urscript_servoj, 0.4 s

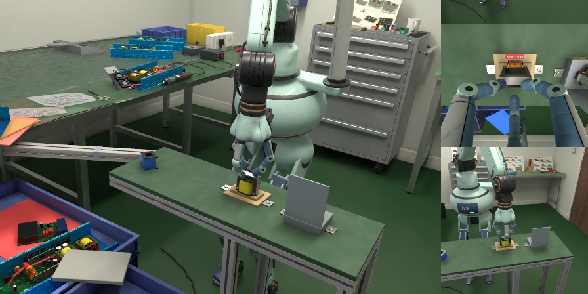R joints -31 42 95 -7 37 -33, 438 280 77, 0 0 -100, 36 93 0, 28, tips 0 -25 145, 18 11 144, -17 10 144. Torso joints 274. Base. Camera 1164 828 525, -69 -61 -39, -68 73 6
servoj([-0.5432, 0.7346, 1.6524, -0.1242, 0.6408, -0.5682])
rq_move(205)
set_thumb([0.000, -0.025, 0.145])
set_index([0.018, 0.011, 0.144])
set_middle([-0.017, 0.010, 0.144])
set_torso([0.274])
set_base([0.000, 0.000, 0.0000])

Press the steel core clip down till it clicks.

servoj([-0.5401, 0.7352, 1.6341, -0.1174, 0.6530, -0.5780])
rq_move(123)
set_thumb([0.000, -0.046, 0.147])
set_index([0.040, 0.023, 0.146])
set_middle([-0.040, 0.023, 0.146])
